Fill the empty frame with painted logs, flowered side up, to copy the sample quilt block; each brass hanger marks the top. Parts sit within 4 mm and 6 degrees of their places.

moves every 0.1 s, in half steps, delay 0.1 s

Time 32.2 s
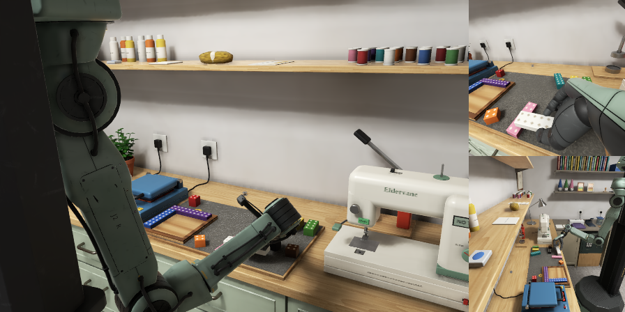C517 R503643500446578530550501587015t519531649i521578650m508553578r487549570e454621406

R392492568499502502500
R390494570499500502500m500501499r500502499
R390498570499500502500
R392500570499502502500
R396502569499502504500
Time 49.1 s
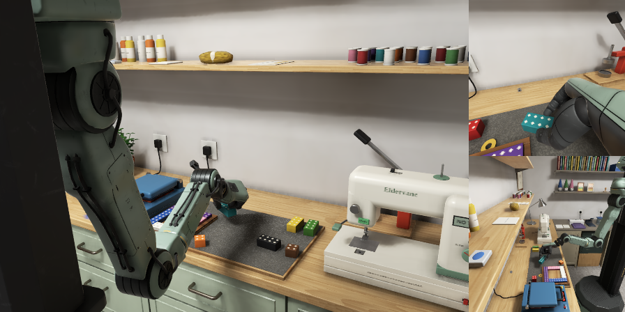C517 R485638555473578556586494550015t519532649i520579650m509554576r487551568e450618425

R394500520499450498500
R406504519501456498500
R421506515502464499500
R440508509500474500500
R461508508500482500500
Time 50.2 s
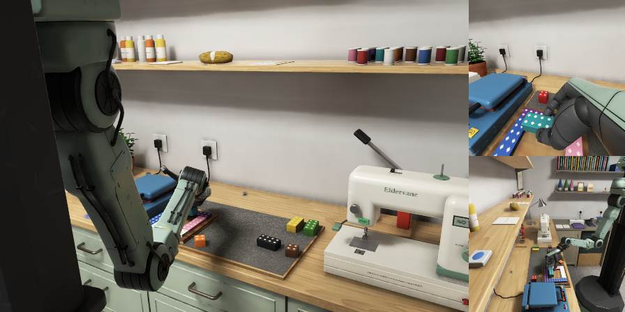C517 R452640560452580536551492586016t519532649i520579650m509554576r487551568e448616429

R498514501
R499514502
R497508503
R496502501501502502500
R498502501501502504500
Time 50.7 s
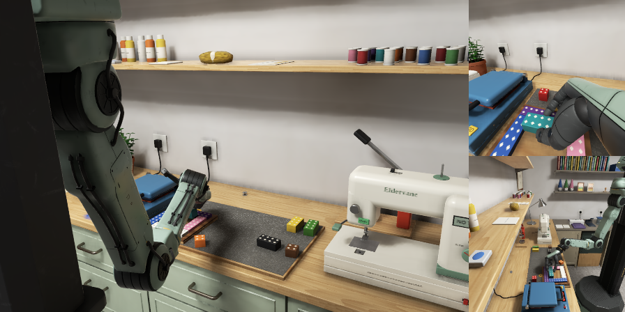C517 R451643560451579536551493586016t519532649i520579650m509554576r487551568e448616430

R502506499504500507500
R503510497504500509500
R505516497504500507500
R506518500t502508498i501492498
R505512505t500503500i500497500
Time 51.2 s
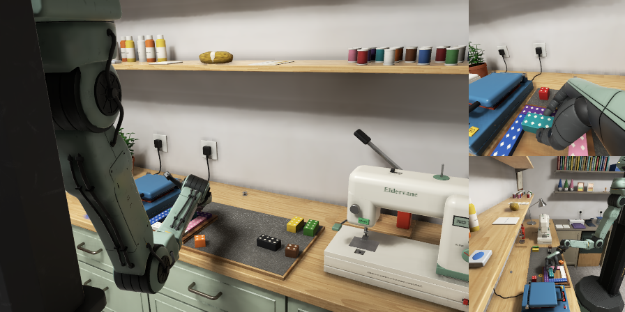C517 R452645560446575538552494585016t519532649i520579650m509554576r487551568e449617428

R504504507t500499500i500501500
R503500505
Rt500499500i500501500
Ri500501500
R500500500t500497500i500503500
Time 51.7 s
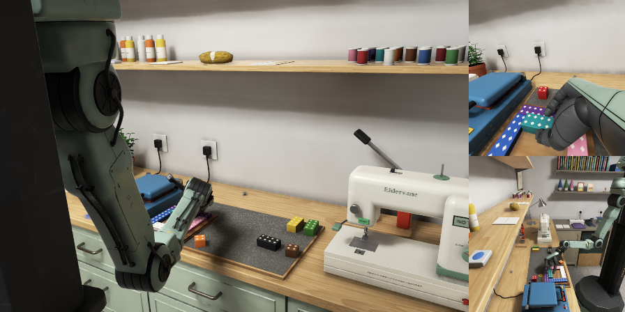C517 R453647561446575538552493585019t519530649i520580650m509555576r487551568e449617429

Rt500494500i499507500m500499504r500499503
Rt500495500i499506500m500498508r500498507
Rt500498500m500498509r500497508
Rm499499508r500498508
R500492500t500501500i500499500m499500503
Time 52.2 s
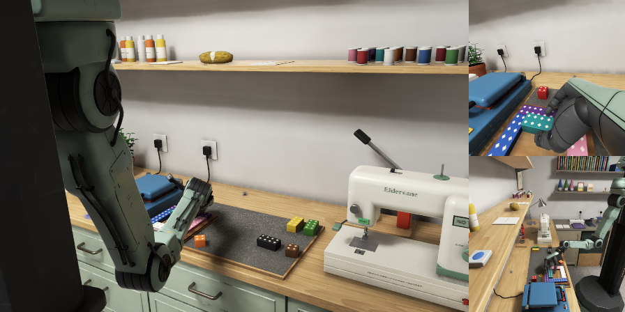C517 R453647561446575538552493585026t519524649i519587650m509552583r487549574e449617429

R500480500m500500503r500500503
R513470495500506500500m500500503
R536468486498516499500r500500501
R562474475497526497500
R584480467495536497500
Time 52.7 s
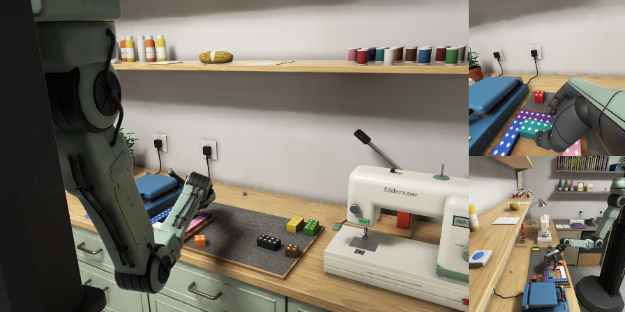C517 R456641560449576541557494582025t519525649i519587650m508552589r487548579e449617428

R600486463495542497500
R608492461495546497500
R612494460493548496500
R610498461493548496500
R610500463493548498500
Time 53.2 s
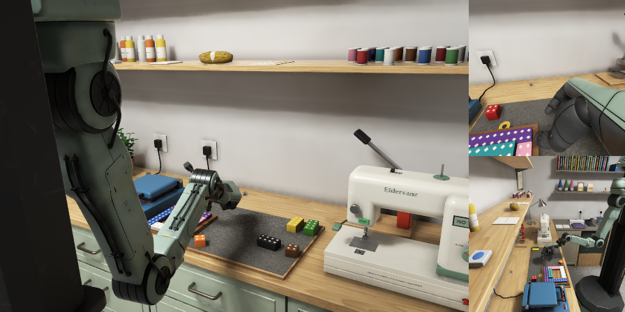C517 R484638550470579553584495554025t519525649i519587650m508552589r487548579e450619422

R612502462493548498500
R612502462493550498500
R612504462491550498500
R610504463492550500500
R612504462492550500500
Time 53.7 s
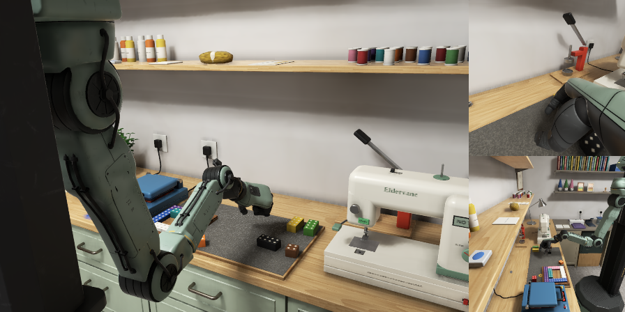C517 R516638540496582557599497512025t519525649i519587650m508552589r487548579e454617425

R611506465492548500500
R607508466492546502500
R594510471494542502500
R576510476494534500500
R559510480496526499500
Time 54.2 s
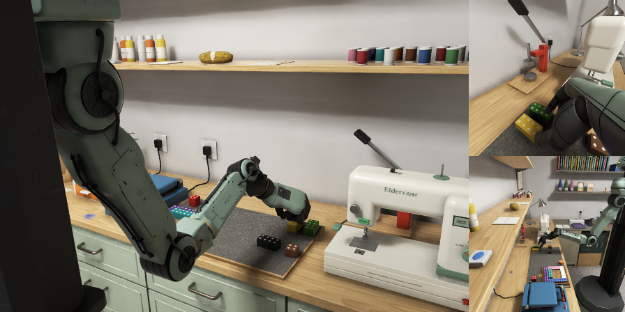C517 R545640530517585549595499470025t519525649i519587650m508552589r487548579e463612435

R540510487498518501500
R523508494498510501500
hold
hold
hold
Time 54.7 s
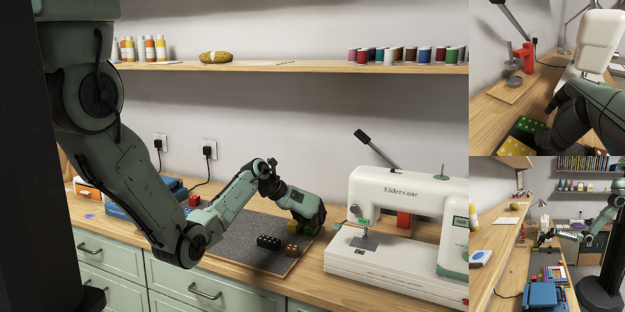C517 R555643526523587544590498456025t519525649i519587650m508552589r487548579e468609439

R505504513500502500500
R513510526
R513514526
R509518518
R504518509
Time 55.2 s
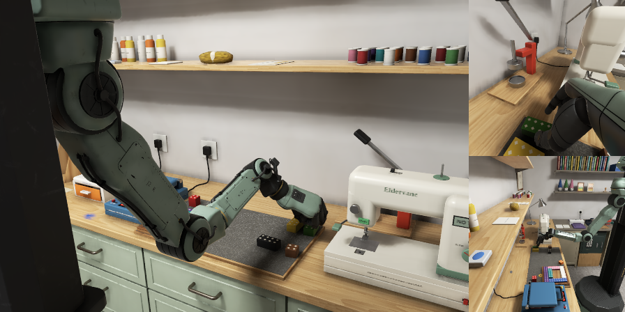C517 R557645531523587544590498456025t519525649i519587650m508552589r487548579e470606443

R501518504t500503500i500497500
R500514500t500506500i501493500
R500510500
Rt500505500i501493500
Rt500505500i500495500
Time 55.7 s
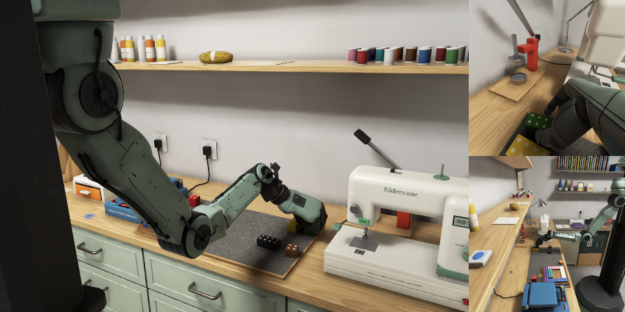C517 R558649532524587544590498456018t519530649i520581650m508552589r487548579e470606444

Rt500504499i500495499
Rt501507498i501492498m500501497r500501498
Rt501510497i502490497m500500496r500500496
hold
R500498500m500500496r500500497
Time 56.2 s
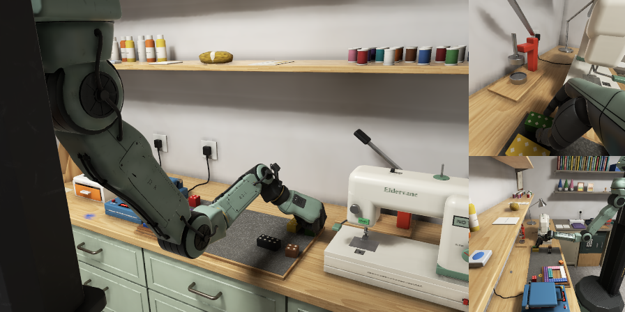C517 R558649532524587544590498456015t519531649i521579650m508552586r487549577e470606444

R500486500m500500496r500500497
R494472502m500500496r500500497
R474464505m500500496r500501497
R448462507m500500496r500501497
R421464513501502502500
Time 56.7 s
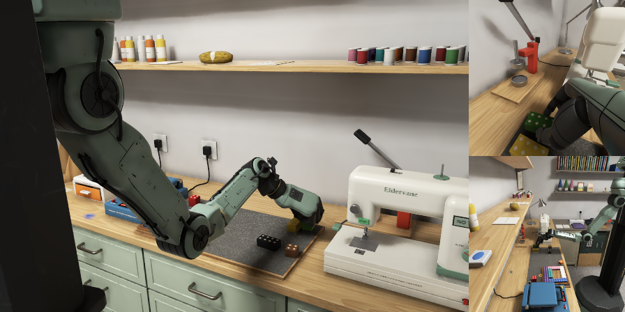C517 R554643532524587544590498456015t519532648i521579650m508552580r487549572e469606444

R401472516i501490497m500501497r500501497
R387478519501502502500
R381482521501502502500
R379488521501502504500t501510498i501491498m500501499r500501498
R379490519
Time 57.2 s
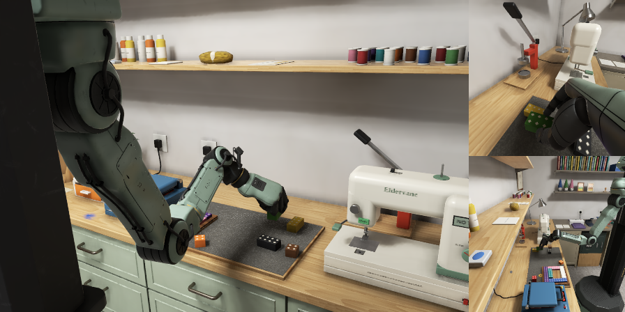C517 R526636537523586545589500454016t519531649i521579650m508553577r487550569e458609443

R377492520499502504500
R377494520499502504500
R378496522501502504500
R377498520501502504500
R377498520501502504500
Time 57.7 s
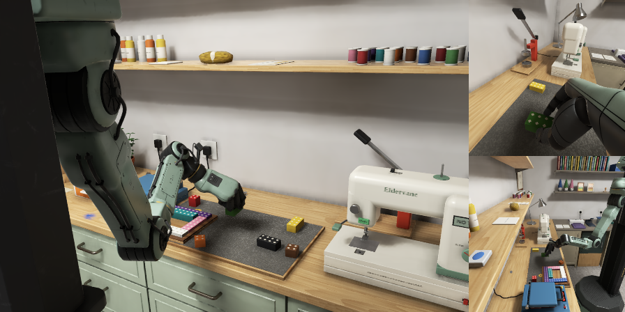C517 R492634543522586545587503452016t519532648i521579650m508554576r487551567e445609446

R377500520501502504500
R377502520
R379504521501502502500
R383506520501502504500
R389510517501502504500
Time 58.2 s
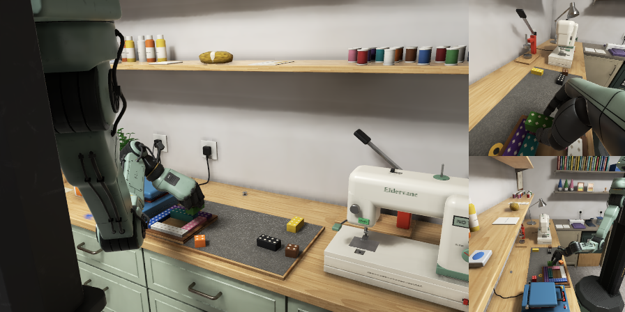C517 R459634548522586546586505449016t519532648i521579650m508554576r487551567e433606451

R407510514
R427512513501500504500
R451514509499500504500
R470514504
R486508502
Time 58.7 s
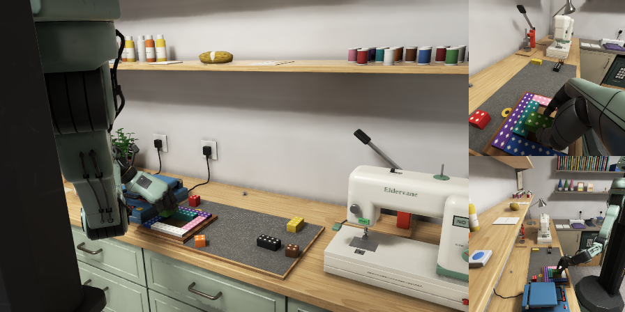C517 R438638552521586546585506448016t519532648i521579650m508554576r487551567e422600457

hold
hold
hold
R502512499501502502500
R502522499502504501500
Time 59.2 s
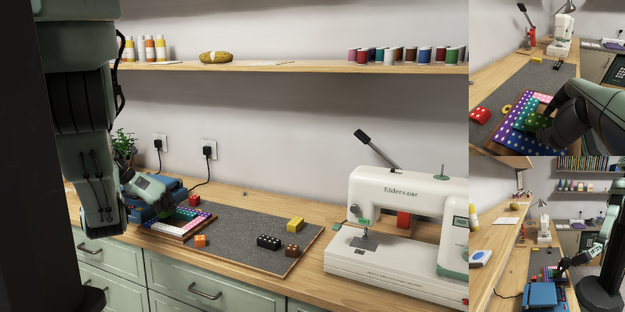C517 R437639552520587546585507448016t519532648i521579650m508554576r487551567e422600457

R502518501
R501508502
R501502502
R502502501
R502508501
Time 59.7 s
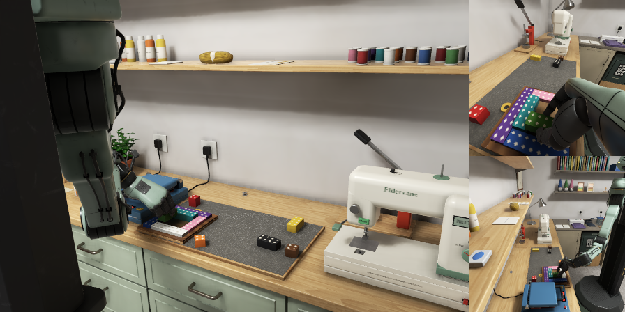C517 R438642553521586546584508447016t519532648i521579650m508554576r487551567e422600457

R500514500
R498518499
R498520499t501507498i501493498
R494512502t500502500i500498500
R491504504t500499500i500501500
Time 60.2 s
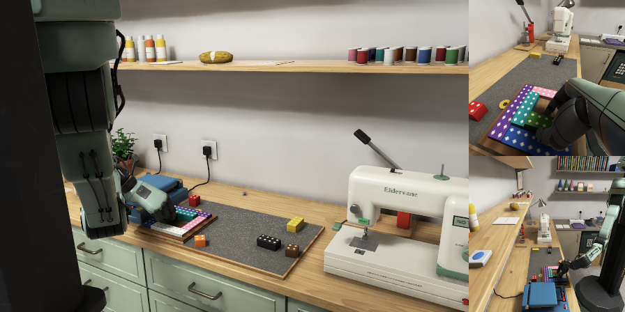C517 R437647552521586546584508447016t519531648i521579650m508554576r487551567e422600457

R491498504
R496500501t500499500
R500500500t500499500i500501500
Rt500497500i500502500
Rt500495500i499506500m500499504r500499504
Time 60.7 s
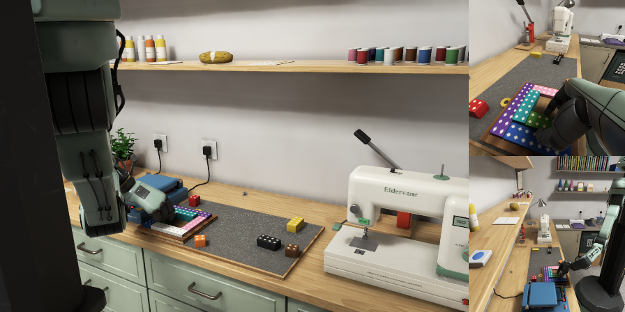C517 R436647553521586546584508447019t519530649i520582650m508554576r487551567e421599458

Rm500500507r500498507
Rm500500507r500498509
R500496500m500500507r500499507
R500484500m500500503r500499505
R508474498m500500503r500500503
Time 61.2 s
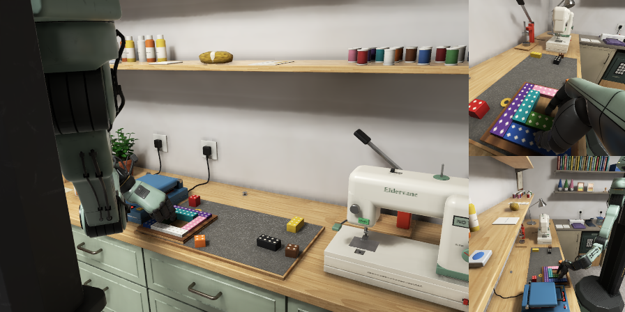C517 R436646553521586546585508447026t519525649i519587650m508553585r487549577e421599458

R531470494502500499500m500500503r500500502
R559472489503500497500
R585478486505500495500
R603488483504502493500m500499502
R611494481506502492500
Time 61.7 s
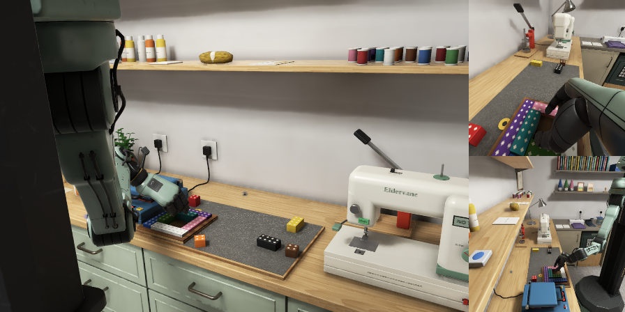C517 R451639551523585548585507447026t519525649i520587650m508553588r487549579e427603454

R615496480508500490500
R617498480508500490500
R618498477508502490500
R616502478506502492500
R617504480506502492500
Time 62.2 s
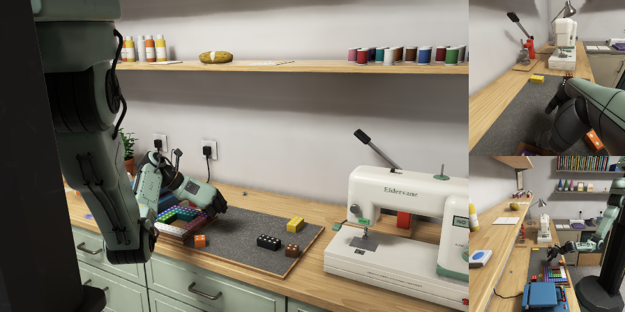C517 R483638545529580553585504447025t519525649i520587650m508552589r487549579e439610445

R617504482508502490500
R617506480508500490500
R617508480508500490500
R614510478508502492500
R610510479506502492500
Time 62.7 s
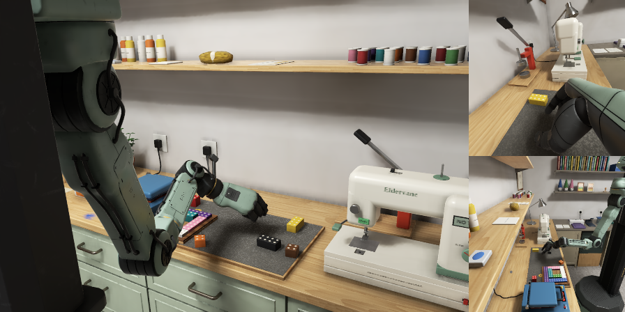C517 R516639539535574558585501447025t519525649i520587650m508552589r487549579e449613438

R603510483506502492500
R585510486506502492500
R565510489505502495500
R546510492503500497500
R528508497503500497500
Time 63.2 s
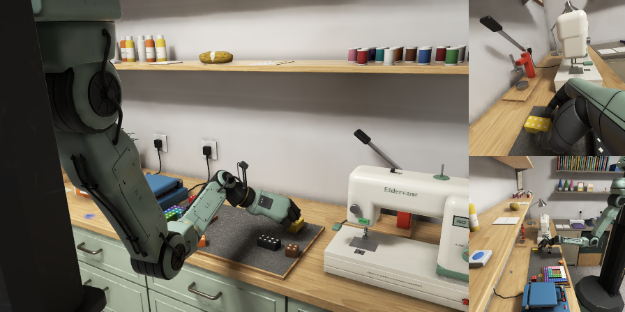C517 R540642535540569560584499446025t519525649i520587650m508552589r487549579e456613435

R512506499
R502502499
hold
hold
R508512514
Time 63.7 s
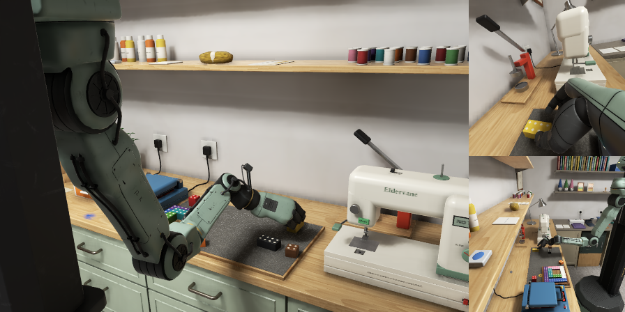C517 R542643535540568561584498446025t519525649i520587650m508552589r487549579e458613435

R515522527t500501500i500498500
R515526525t501504499i501495499m500500499
R510524516t500501500i500498500m499500500
R504518507t500504500i500496500
R501508504t500506501i500497501m500500501
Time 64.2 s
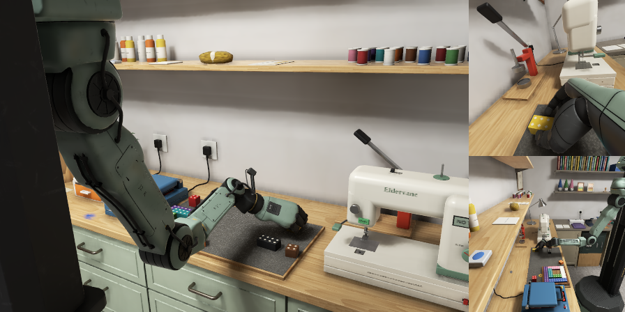C517 R545649540540568561584498446022t519527648i520585650m508552589r487549579e460610440

R501504502t500504500i500495500
Rt500504500i500494500
Rt500501499i500497499
Rt501505499i501494499m500500499r500500499
Rt501509498i502491498m500500496r500500496
Rt501511498i502490498
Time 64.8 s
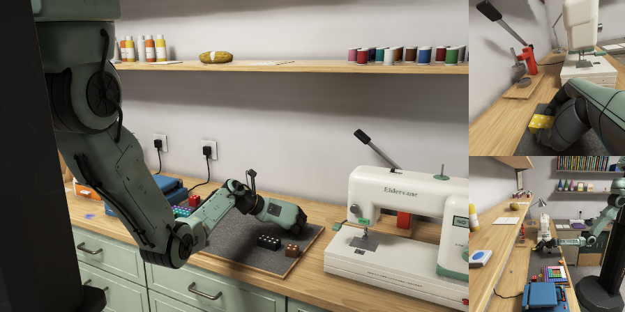C517 R546650540540568561584498446016t519531648i520580650m508552589r487549579e460610441

R500498500m500500496r500500496
R498486501t501511498m500500496r500500497
R492474500500496500500i501490498m500500496r500500497
R471468499500486500500m500500496r500501497
R446470500501474502500
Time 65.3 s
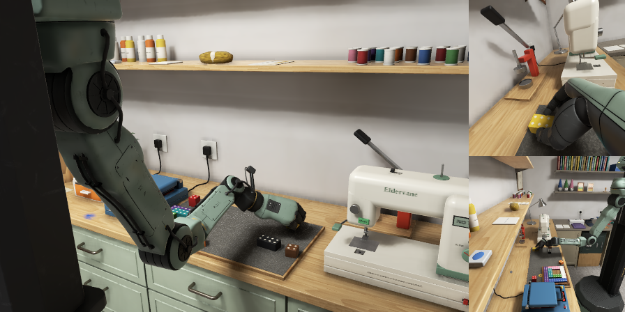C517 R544646540539568562586498449014t520533649i521580650m508552582r487549573e460610440

R419474501501460502500i501489497m500500496r500501497
R401476501501450502500
R393482503501444504500t501510498m500500497r500501497
R388486505503442503500t501510498m500501498
R386490505503442503500
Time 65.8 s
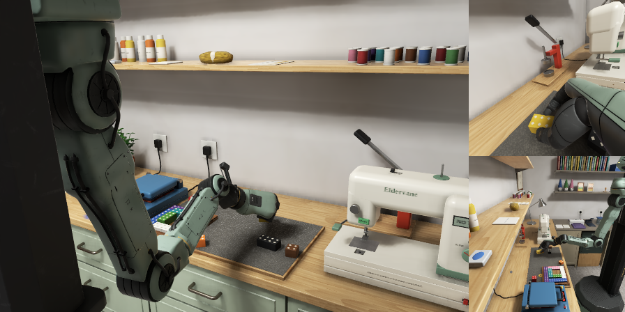C517 R518640541508569572599501489014t519532649i520580650m508552578r487550569e452618424

R386490507501440504500i501490498m500502498r500501499
R387492509499440504500
R386496507499440504500
R385496510499440504500
R385498510499440504500
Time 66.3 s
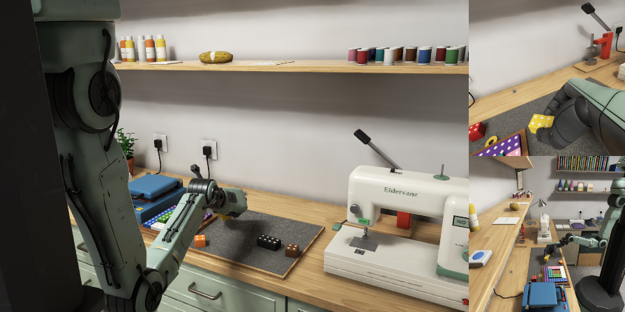C517 R484638543467569565591503542016t519532649i520580650m508554575r487552568e447621413

R389500511499442504500
R395500511499446504500
R409502509499454504500
R427506507499462504500
R448508507499472502500
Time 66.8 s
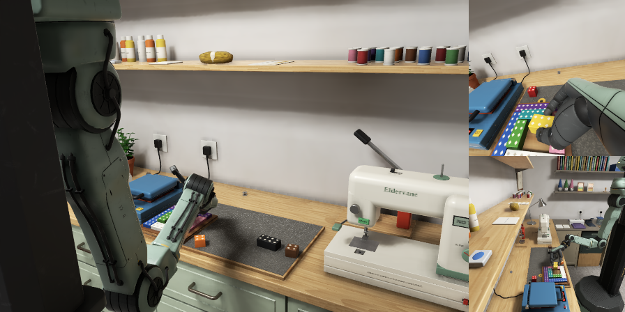C517 R455638545440569541561506579016t519532649i520580650m508554575r487552568e447620415

R468508504499482502500
R484506502
hold
hold
hold
R502510499499500502500
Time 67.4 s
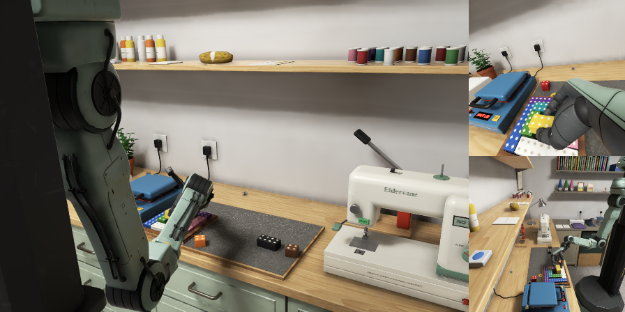C517 R448639545435568534551507586016t519532649i520580650m508554575r487552568e448620418

R502520499
R500518500
R496510501500502500500
hold
R498504501
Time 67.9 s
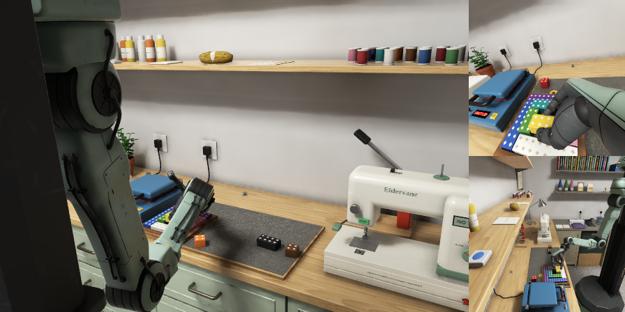C517 R448642545434568533552508585016t519532649i520580650m508554575r487552568e447620418

R498508501
R500514500
R501520498
R501520498t501508498i501492498
R498512494t500503499i500497499
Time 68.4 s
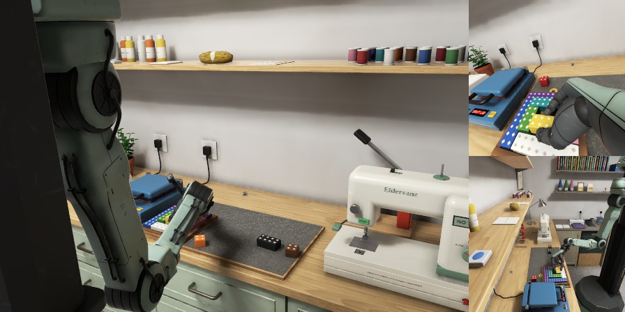C517 R448645545434568534552508585016t519532649i520580650m508554575r487552568e447620417

R498504492t500499500i500501500
R498500494
Rt500499500i500501500
Rt500499500
Rt500497500i499503500
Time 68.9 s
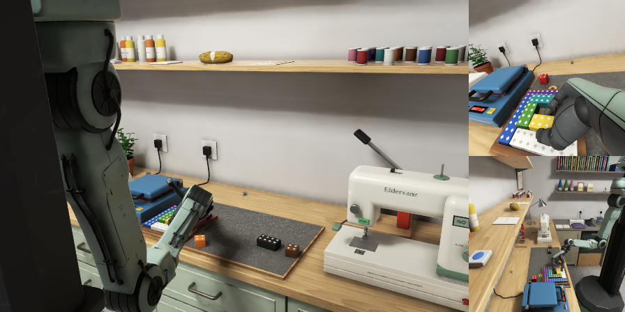C517 R448647544434568534552508585018t519531649i520582650m508554575r487552568e447620416

Rt500493500i499506500m500499504r500499503
Rm500499507r500497507
Rt500497500r500497508
R500498500m500500507r500498508
R500486500i500499500m500500507r500500505
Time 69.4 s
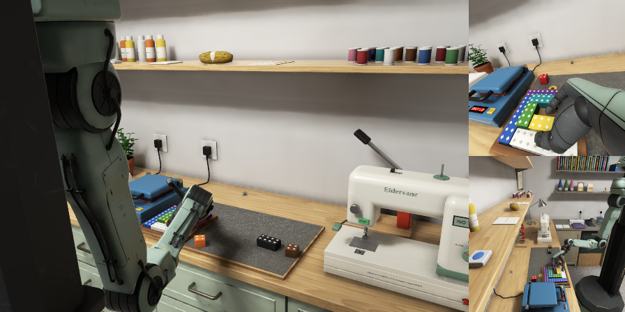C517 R448647544434568534552508585027t519524649i519588650m508553581r487549574e447620416

R501472498500502500500m500499506r500500503
R510464483499512498500m499499504r500500502
R519464464501526498500
R529474445501538496500
R535486435500548494500
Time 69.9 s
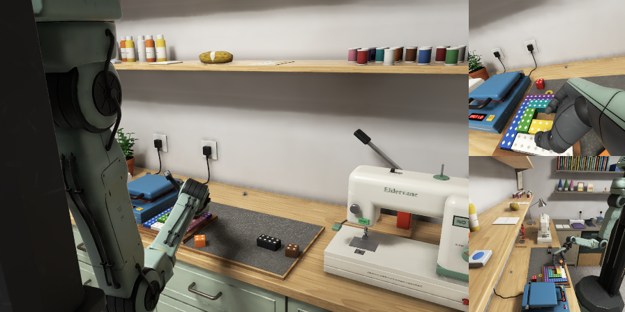C517 R450640541439568540560507579026t519525649i519587650m508552589r487548580e445621411

R536496433502550493500
R537502435502550493500
R537506436500550494500
R535510437498550494500
R532512442498546494500
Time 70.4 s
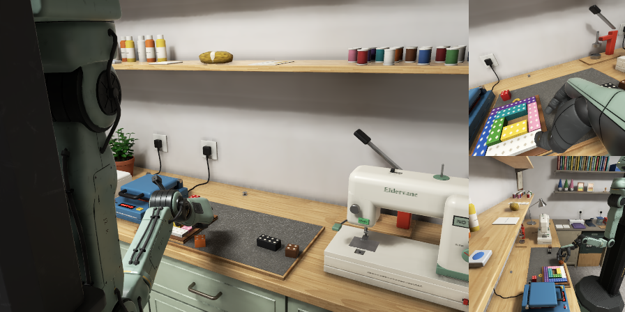C517 R462638524468570563590502544025t519525649i519587650m508552589r487548580e439622389

R527512454498538494500
R520516466499528496500
R514518476499520496500
R509512487499512498500
R503506495
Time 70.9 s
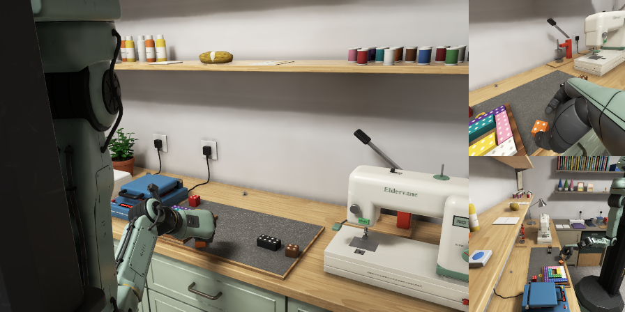C517 R469642512492572569599498513025t519525649i519587650m508552589r487548580e440621381

hold
hold
R501502502
R498510515
R497520528t500502500i500499500
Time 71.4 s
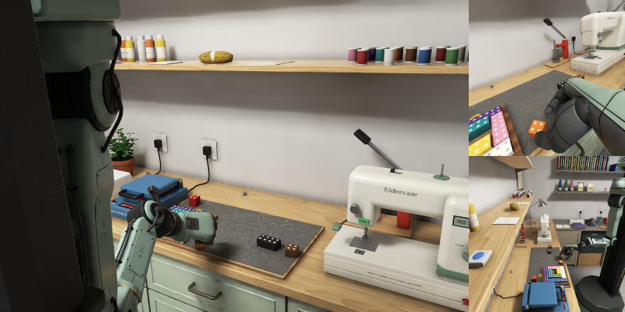C517 R470643512494572569599498511025t519525649i519587650m508552589r487548580e440621381

R495526528
R497526519498500501500i500496500
R499518511t500504500i501493500
R501510504t500505500i501493500
Ri501493500
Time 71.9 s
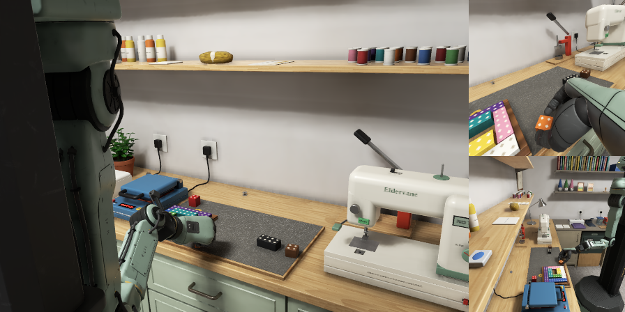C517 R469649517493572569599498511020t519528649i520583651m508552589r487548580e440622386

R500502500t500504500
Rt500502500i500496499
Rt500506499i500492498m500500498r500500498
Rt500509498i501489497m501500496r500500496
Rt501510497
R500498500t501512497i502488497m500500496r500500496
